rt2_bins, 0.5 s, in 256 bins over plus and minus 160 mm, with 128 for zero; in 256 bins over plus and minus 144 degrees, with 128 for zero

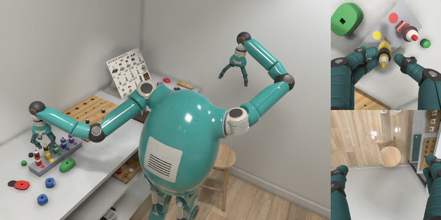R 361 -89 1233, 0 0 -100, 0 100 0, 126, tips 0 -75 146, 12 74 147, -12 74 147. L -394 592 902, 1 0 -100, -69 72 -1, 27, tips 0 23 145, 12 -21 146, -12 -21 147. Base. Camera -1047 -434 1896, 74 39 -55, 52 -85 9

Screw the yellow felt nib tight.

0 128 128 128 128 128 128 0 128 128 128 128 128 128 128 128 128 128 126 127 128 128 184 201 128 128 128 128 128 128 128 128 128 128 128 128
